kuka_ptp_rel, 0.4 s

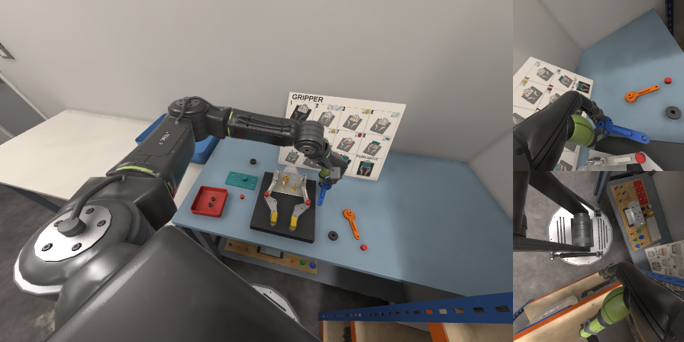R joints -63 8 -1 140 1 -80 -43, 2 -252 755, -43 -49 -76, 48 59 -65, 96, tips 15 -12 123, 21 106 124, 4 106 125, -13 107 122, -28 104 102. L joints 84 35 -91 104 63 -54 35, 504 36 970, 1 -1 -100, -75 66 -1, 6, tips 15 -36 124, 24 -57 126, 6 -58 125, -10 -43 55, -22 -42 51. Torso joints 458. Base. Head 33 49. Camera 86 41 1424, 55 36 -76, 55 -84 0

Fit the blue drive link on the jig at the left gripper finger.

R: PTP_REL {A1 -0.05, A2 0.05, A3 0.08, A4 0.17, A5 0.11, A6 -0.12, A7 -0.01}
L: PTP_REL {A1 -0.14, A2 15.64, A3 0.07, A4 8.62, A5 5.81, A6 3.10, A7 -10.13}
L: GRIP(0.0)
SET_torso({t1 -0.9})
